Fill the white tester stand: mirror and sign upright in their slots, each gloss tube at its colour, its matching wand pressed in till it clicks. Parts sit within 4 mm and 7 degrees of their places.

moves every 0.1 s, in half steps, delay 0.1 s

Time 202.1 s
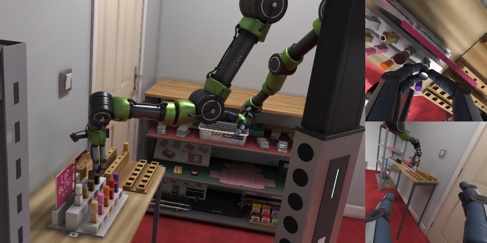C518 R571650713423498436443457570126t500425646i512574647m488574647e626573716 L446650559505600497458505591007t500511643i512485646m488488646e532593574

L504494499t500502500i500498500m500498500
L504474499t500503500i500497500m500497500
L505452505t500504500i500496500m500496500
L509438531500498502500t500508501i500494500m500492500
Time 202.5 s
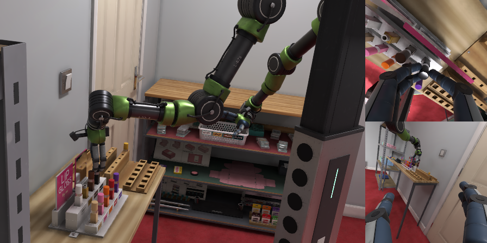C518 R570650712423499436443457570126t500425646i512574647m488574647e626573716 L446647559506600497458505591013t500514644i512482646m488485646e532593574

L514444565500496502500
L520466598500494502500t500506501i500498500
L521488618500492502500t500503501
L525504628502488502500
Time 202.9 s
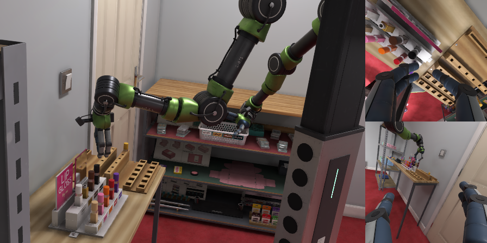C518 R571650712423499436443457570126t500425646i512574647m488574647e626573716 L448639572504600497456505590026t500522645i512478646m488478646e536595578

L525510630502488502500
L525510630503486504500
L525510630503486504500
L525510630503486504500
